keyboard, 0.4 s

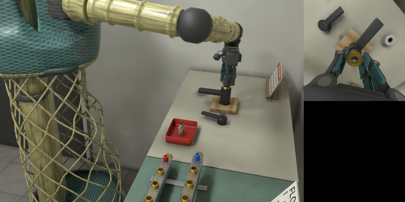R 354 699 1525, 0 100 0, -11 0 99, 39. Base. Camera 842, 0 47 88, 100 0 0

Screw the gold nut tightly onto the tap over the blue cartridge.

> f11 x10
